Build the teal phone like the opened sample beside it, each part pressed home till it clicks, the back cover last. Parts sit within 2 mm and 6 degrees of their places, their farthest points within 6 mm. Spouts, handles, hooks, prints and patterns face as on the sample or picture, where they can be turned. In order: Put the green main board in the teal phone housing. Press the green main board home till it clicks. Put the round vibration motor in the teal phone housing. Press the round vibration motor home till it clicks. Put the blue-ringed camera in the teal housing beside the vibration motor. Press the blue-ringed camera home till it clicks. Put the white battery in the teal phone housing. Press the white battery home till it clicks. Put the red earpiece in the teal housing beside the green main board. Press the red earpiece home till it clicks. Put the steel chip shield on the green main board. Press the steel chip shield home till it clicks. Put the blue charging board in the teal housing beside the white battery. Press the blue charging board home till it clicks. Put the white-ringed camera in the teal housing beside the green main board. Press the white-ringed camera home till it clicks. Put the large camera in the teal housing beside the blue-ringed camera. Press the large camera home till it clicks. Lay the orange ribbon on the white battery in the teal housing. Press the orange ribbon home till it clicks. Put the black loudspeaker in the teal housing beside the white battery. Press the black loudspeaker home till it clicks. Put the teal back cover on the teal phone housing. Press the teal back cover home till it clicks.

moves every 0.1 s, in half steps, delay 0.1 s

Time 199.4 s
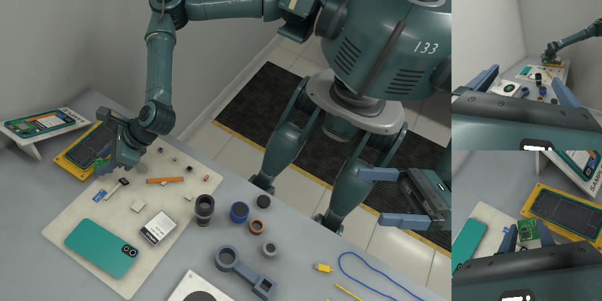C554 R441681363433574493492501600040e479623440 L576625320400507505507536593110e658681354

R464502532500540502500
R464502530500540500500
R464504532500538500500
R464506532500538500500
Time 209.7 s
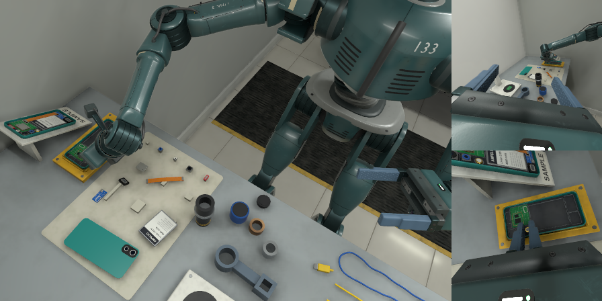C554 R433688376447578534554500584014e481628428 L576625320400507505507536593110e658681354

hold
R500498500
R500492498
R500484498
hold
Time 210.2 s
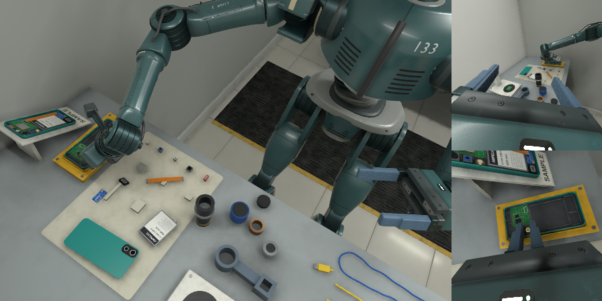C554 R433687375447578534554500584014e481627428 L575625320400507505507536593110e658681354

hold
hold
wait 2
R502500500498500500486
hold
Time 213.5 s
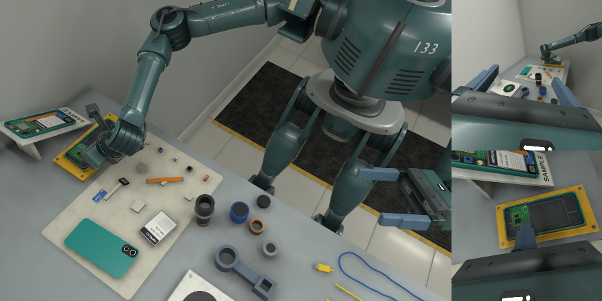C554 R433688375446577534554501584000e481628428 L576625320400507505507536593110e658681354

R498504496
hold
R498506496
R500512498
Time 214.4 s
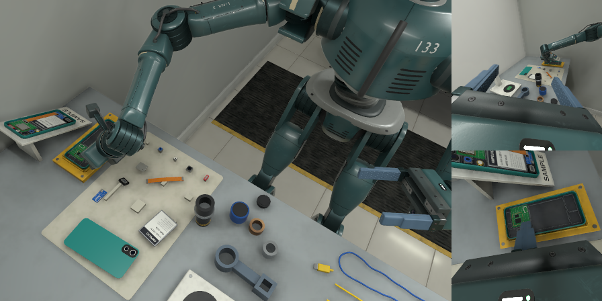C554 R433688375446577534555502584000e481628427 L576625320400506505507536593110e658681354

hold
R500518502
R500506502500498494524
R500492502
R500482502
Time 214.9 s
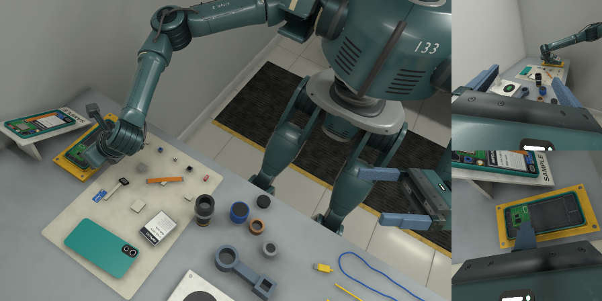C554 R433688375446577534555502584002e481628428 L576625320400506505507536593110e658681354

R500482502
hold
hold
R500500498
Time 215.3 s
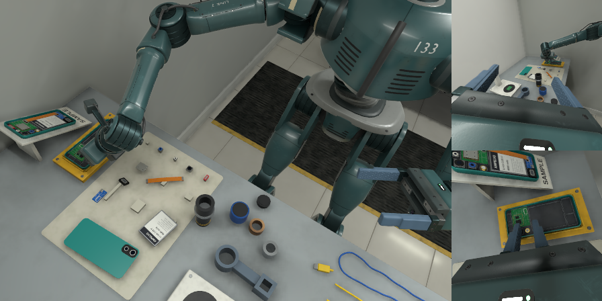C554 R433685376447578533554501584024e481627429 L576625320400507505507536593110e658681354

hold
hold
R500500500500500500476
hold
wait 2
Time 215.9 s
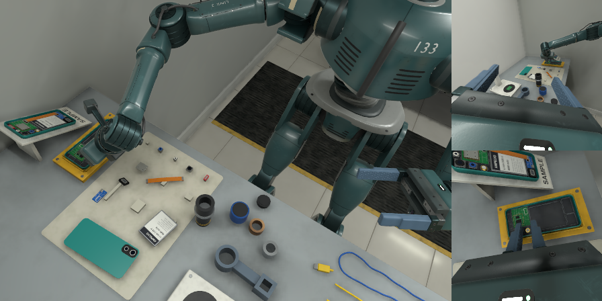C554 R433685376447578533554501584014e481627429 L576625320400507505507536593110e658681354

hold
hold
R500504500
R500514498
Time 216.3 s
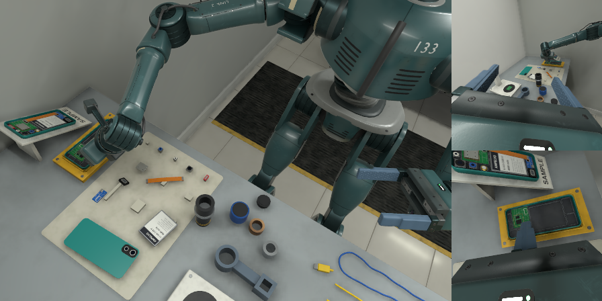C554 R433685376447578533554501584000e481627429 L576625320400507505507536593110e658681354

R500524498e502504492
R500524498e502502492
R500520500
R500526502
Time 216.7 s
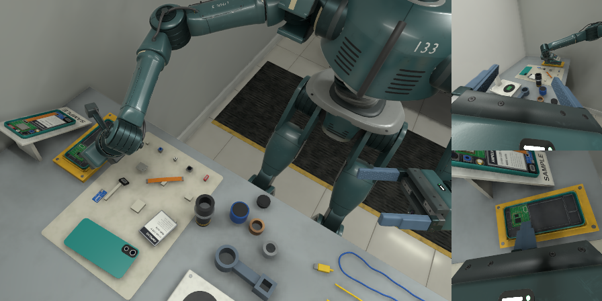C554 R433688375447578534554501584000e481627428 L576625320400507505507536593110e658681354

R500532502
R500538502
R500542502
hold
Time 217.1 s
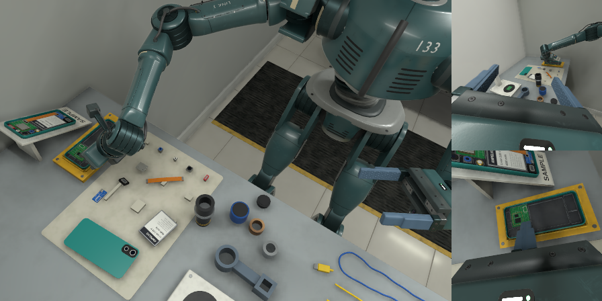C554 R433688375446577534555502584000e481627427 L576625320400506505507536593110e658681354

hold
R500540502
hold
R500538502
R498522500
R498506500
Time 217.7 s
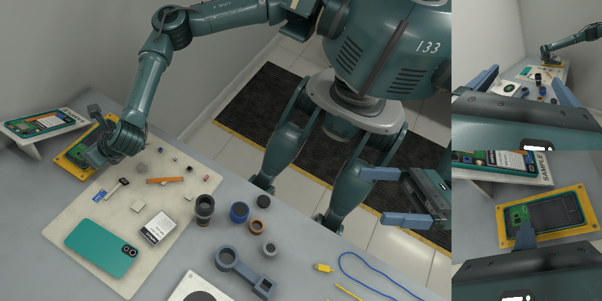C554 R433688375445576534555502584000e481628427 L576625320400506505507536593110e658681354

R498492498
R500482500
R516474504
R536476508500502500522
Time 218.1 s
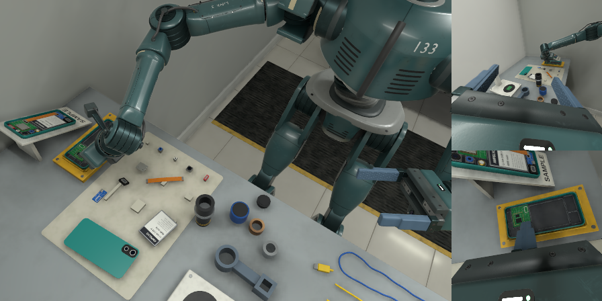C554 R433686375447578533554501584000e481627428 L575625319400507505507536593110e658681354

R558482512
R576488516500502500500
R592494520500502498500
R598498520500504498500
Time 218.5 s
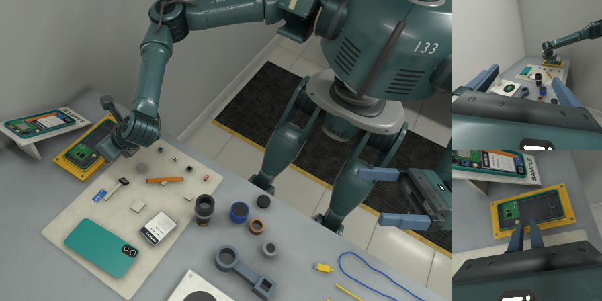C554 R444682378447578534555501584020e480625433 L575625320400507505507536593110e658681354

R600504520
R596508520500504500500
R582510518
R564514514
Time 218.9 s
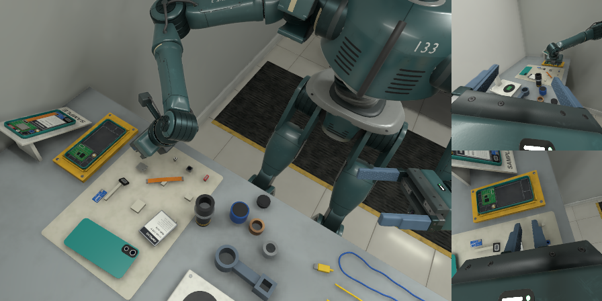C554 R464683382448578534556502583022e480627436 L576625320400507505507536593110e658681354

R544516510500502498500
R526516506
R510510502
hold
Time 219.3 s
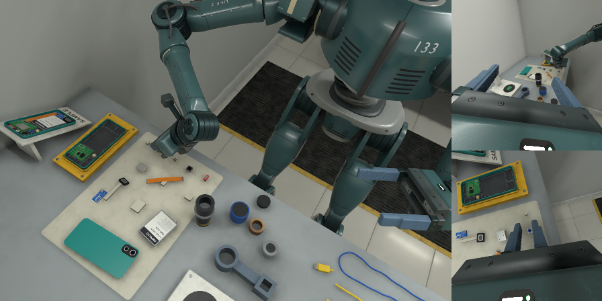C554 R474685384449578535557502582022e481630436 L576625320400507505507536593110e658681354

hold
hold
R500510500502498500500
R500520500502496500500
R500520500500496500500
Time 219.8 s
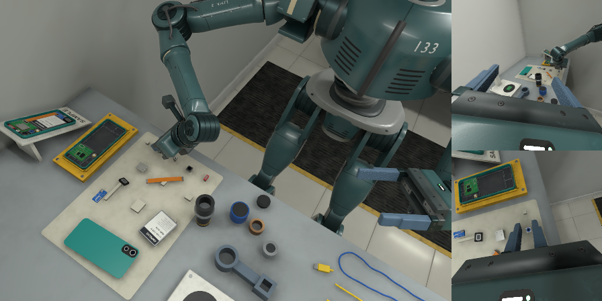C554 R475686384449578535557501582022e481630436 L576625320400507505507536593110e658681354

R500512500
R500506500
hold
hold
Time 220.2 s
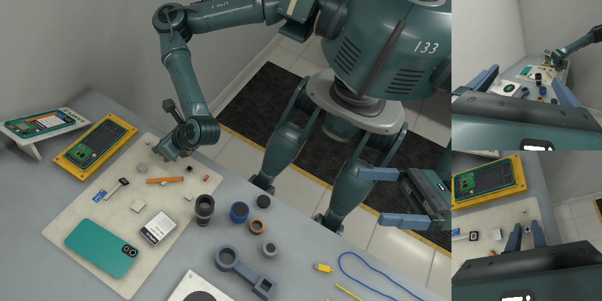C554 R475689384448578534556501583022e482631436 L576625320400507505507536593110e658681354

R500502500500500500487
hold
R500500500
hold
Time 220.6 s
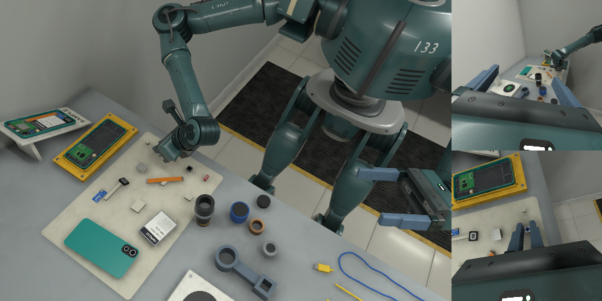C554 R475690384448578534556501583012e482631436 L576625320400507505507536593110e658681354

hold
hold
R498490498
R490478498
R472470492
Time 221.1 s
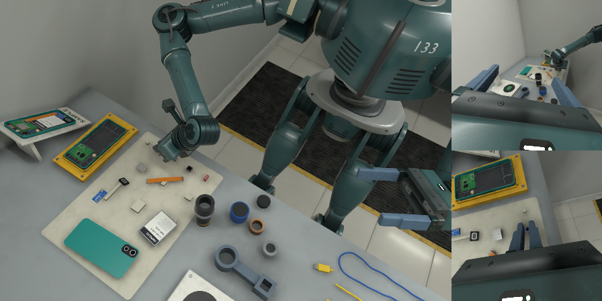C554 R474688384448578534556501583011e482631436 L575625320400507505507536593110e658681354

R450472486e492476498
R428478480
R412482476
R406488474500498500500
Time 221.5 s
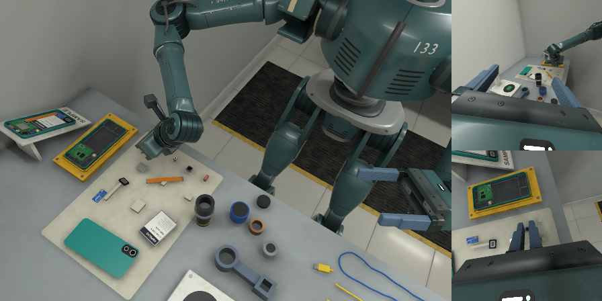C554 R463683381448578534556501583011e480627435 L576625320400507505507536593110e658681354

R402494472
R406500474
R410504474
R422510478
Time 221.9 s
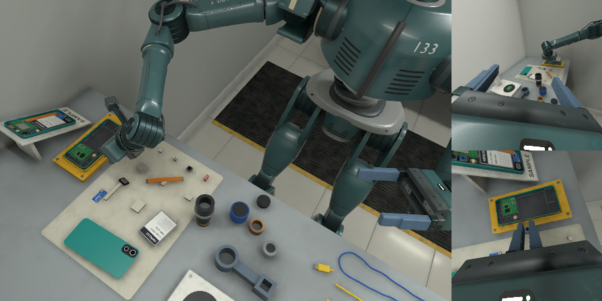C554 R443682375448578534555500583011e480625431 L575625320400507505507536593110e658681354

R438514480498498500500
R460516486
R478514492
R490510498500498502500
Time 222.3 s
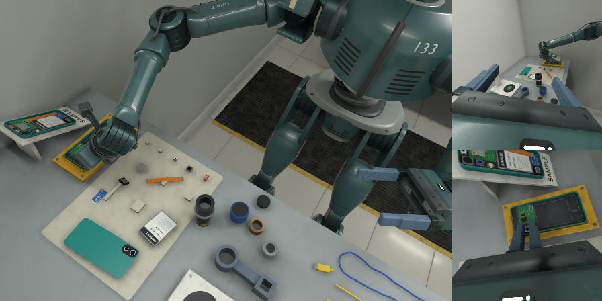C554 R432685372448579533555501584011e481626425 L575625320400507505507536593110e658681354

hold
hold
hold
hold
R500506500
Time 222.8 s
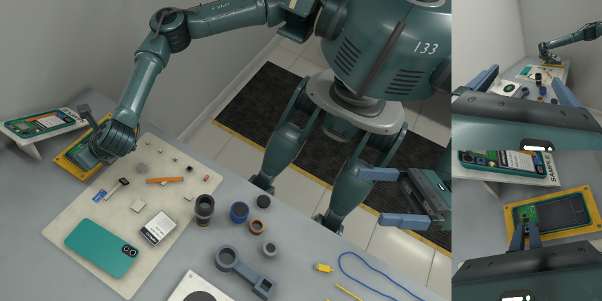C554 R431685372447578533554501584011e481627424 L576625320400507505507536593110e658681354

R500512500
R502514498
R502508498
R500504500
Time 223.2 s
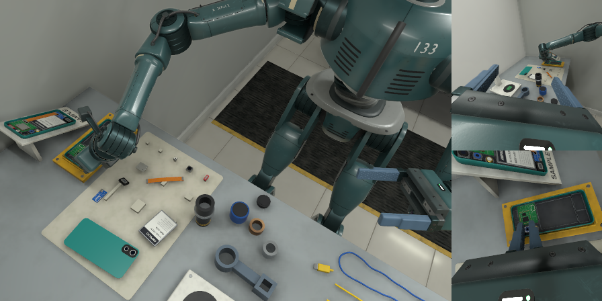C554 R431688372447578533554501584011e482627424 L575625320400507505507536593110e658681354

R500502500500500500505
hold
hold
hold
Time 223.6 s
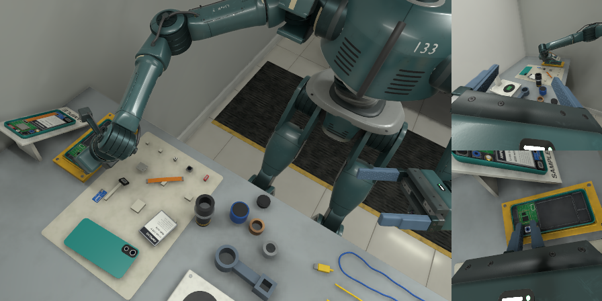C554 R431688372447578533554501584016e482628424 L576625320400507505507536593110e658681354

R500498500
R500492500
R500486500
R500488502
hold
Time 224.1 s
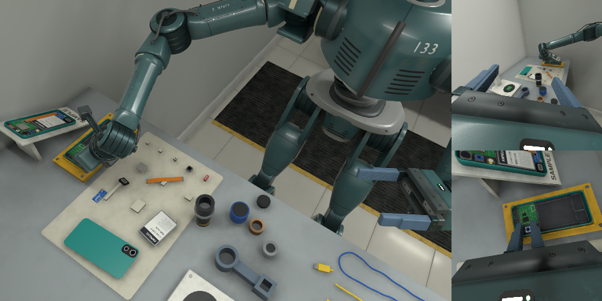C554 R431686372447578533554501584016e481627424 L576625320400507505507536593110e658681354

R498498500
hold
R500500498500500500484
hold
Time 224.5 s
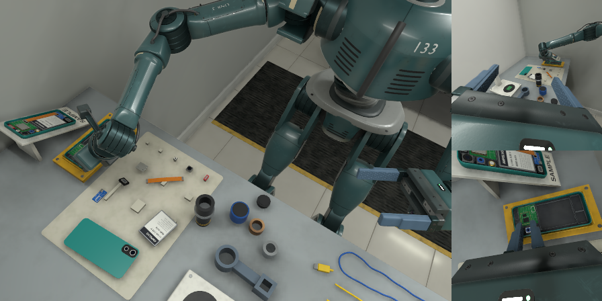C554 R431686372447578533554501584016e481627424 L576625320400507505507536593110e658681354

hold
hold
R500502502
R500508502
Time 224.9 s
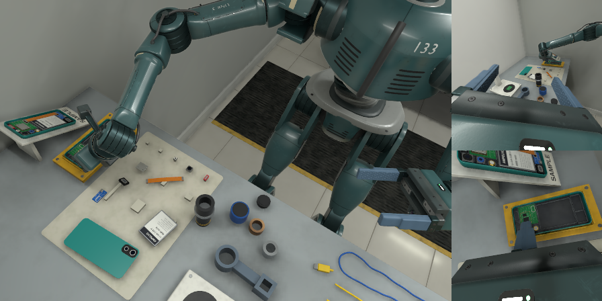C554 R431686372447578533554501584000e481627424 L575625320400507505507536593110e658681354

R500516502
R500520500
R500518500
R500524500
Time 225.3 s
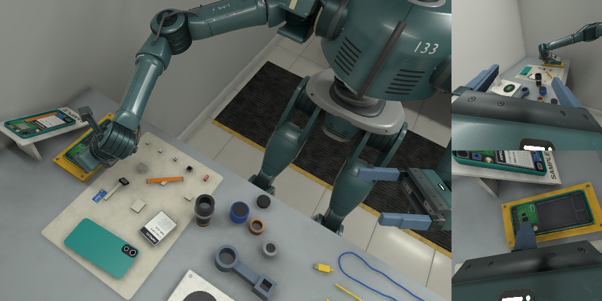C554 R431688372447578533555501584000e482628424 L576625320400506505507536593110e658681354

R500528502
hold
hold
R500516500
R500504498
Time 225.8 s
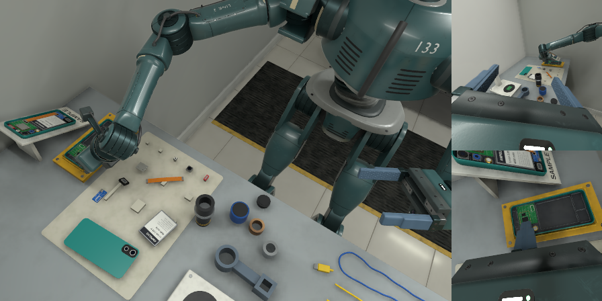C554 R431688372446577533555502584000e482628423 L576625320400506505507536593110e658681354

R500492498
R502482496
R516476484496502496500
R534480468494502490540
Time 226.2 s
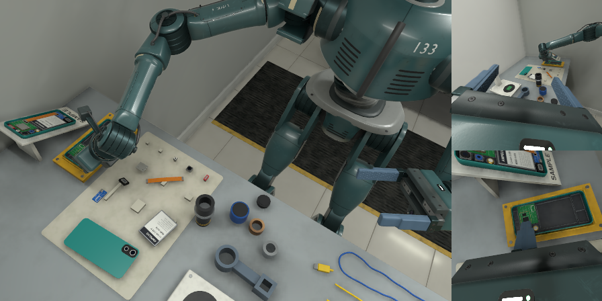C554 R431686372447578533554501584000e481627424 L575625320400507505507536593110e658681353

R558486448492504486540
R574490434488506482540
R584494426486508480540
R588498422486508478540
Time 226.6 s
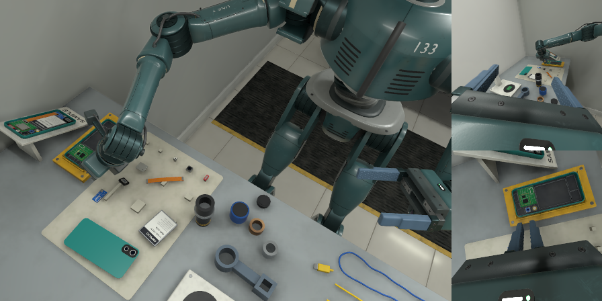C554 R442683362456585530557501582019e483627419 L575625320400507505507536593110e658681353

R590502420486506478540
R592504420484506478540
R590506420484508480538
R588510424484508480500
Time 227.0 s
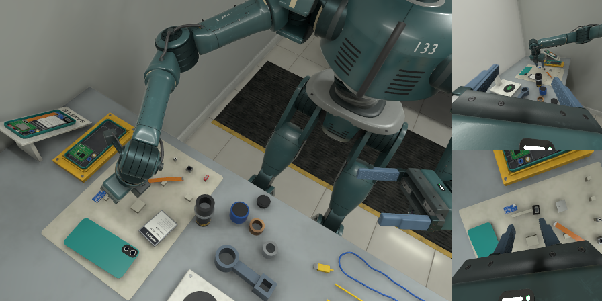C554 R460683345471593522561500579055e487629408 L576625320400507505507536593110e658681354

R578512430486506482500
R564514444488504486500
R544516462490504490500
R524516478494502494500
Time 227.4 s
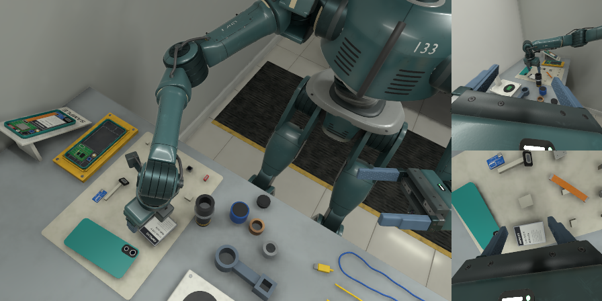C554 R477685331484598513565500576084e492631399 L576625320400507505507536593110e658681354

R510510490
hold
hold
hold
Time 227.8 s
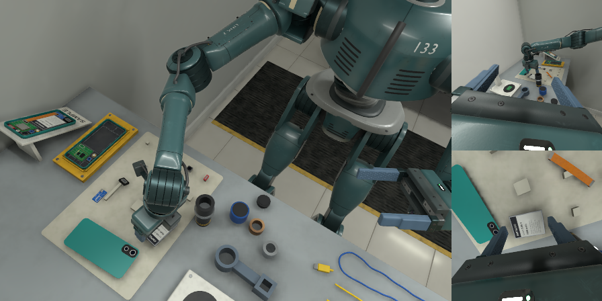C554 R480687328487599511565501576084e494632397 L576625320400507505507536593110e658681354

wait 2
R500510500500502500500
R500520500500504500500
R500522500
R500514500
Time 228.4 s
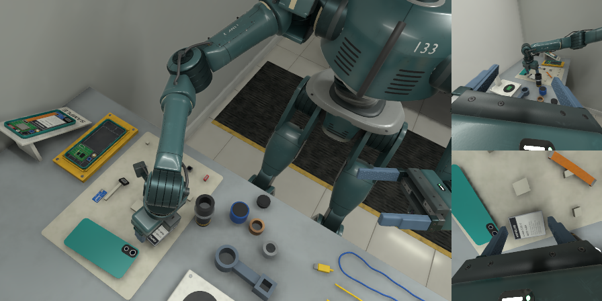C554 R480689328487599511566500575084e494633397 L576625320400507505507536593110e658681354

hold
R500502500
R500502500500500500487
hold
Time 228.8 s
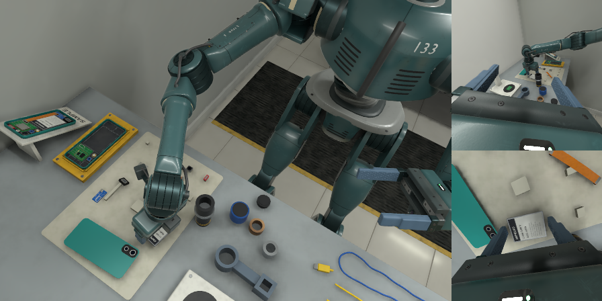C554 R480691328487599511567501575084e495634397 L576625320400507505507536593110e658681354

R500500500
hold
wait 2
R496488504
R490476512
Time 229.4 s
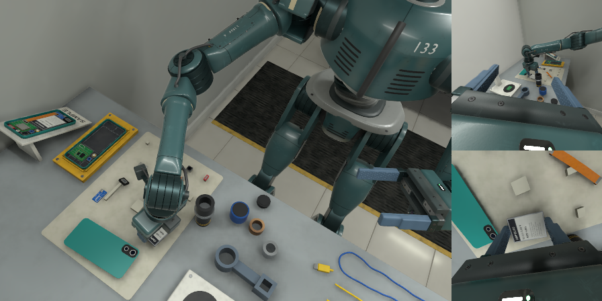C554 R480691328487599511567501575072e495634397 L575625320400507505507536593110e658681354

R476472530500498500500
R462476550500496500500
R448480570500496500500
R440484582500494500500
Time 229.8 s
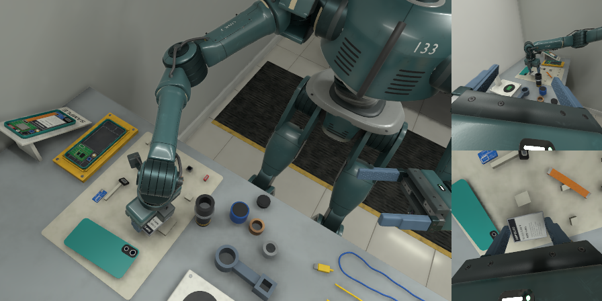C554 R475686334486598511565501576072e490632403 L576625320400507505507536593110e658681354

R434490588500494500500
R434492588500494498500e468478584
R434494588500494500500e474478580
R434496588500494500500
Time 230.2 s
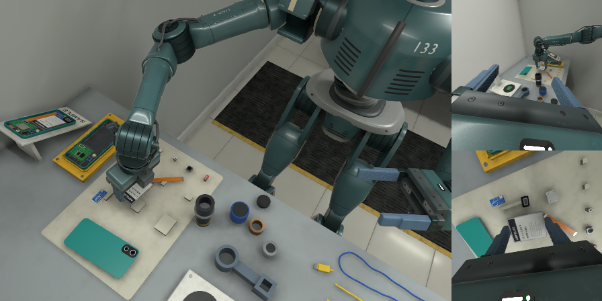C554 R462683352486599510562501578072e483629420 L575625320400507505507536593110e658681354

R436500588502494500500
R432502588502494500500
R434504586500494500500
R438508584500494500500
